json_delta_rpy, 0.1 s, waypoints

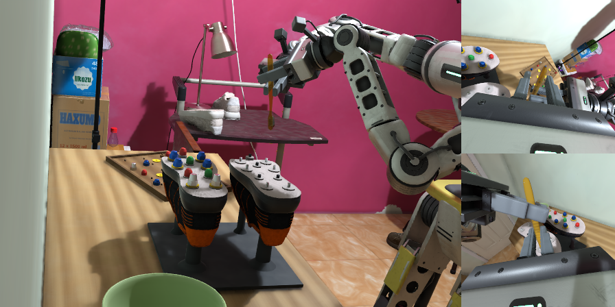R 481 -140 1124, 52 80 -30, 83 -56 -3, 10. L 501 -132 1159, 61 -63 -48, -51 -78 37, 30. Base. Camera 920 1096 1350, -27 -92 -28, -96 24 12

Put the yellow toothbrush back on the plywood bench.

{"right": {"position": {"x": 0.0, "y": -0.3, "z": 0.1}, "rotation": {"roll": -0.1, "pitch": -0.1, "yaw": 0.0}, "grip": 0.00}, "left": {"position": {"x": -14.5, "y": 14.9, "z": 12.0}, "rotation": {"roll": 0.4, "pitch": 0.0, "yaw": 0.1}}, "base": {"forward": 0.2, "left": 0.0, "turn_left": 0.0}}
